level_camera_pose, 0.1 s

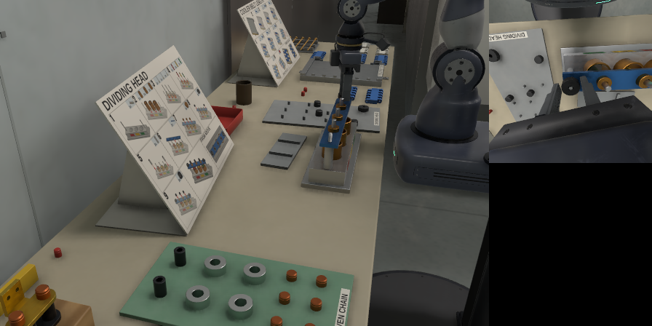R 262 420 1219, 0 100 0, -5 0 -100, 38. Base. Camera 551, 0 46 89, 100 1 0
R566605555500600500495500400038 B500500500

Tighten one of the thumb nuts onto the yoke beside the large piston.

R565605555500600499496499400044
